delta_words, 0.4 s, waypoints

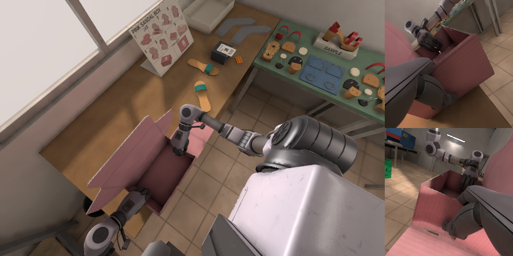R -45 730 142, 8 91 -40, -55 -29 -78, 0, tips 15 39 124, 21 51 124, 5 53 124, -11 53 121, -29 50 110. L -224 737 -77, 6 99 11, -56 13 -82, 11, tips 16 -39 125, 22 -63 124, 5 -66 124, -12 -63 121, -33 -69 110. Base. Camera 1590, 0 93 36, 100 0 0

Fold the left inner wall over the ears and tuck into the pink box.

R right 2 down 5 near 1 tipnear 1 tipright 1 open 1t505527488i498480489m500484489r500495498l500501500 L right 1 up 52 near 1 tipaway 1 ccw 1 tipright 2 open 14t500510499i501492501m500492501r499492501l498493500 B500500500
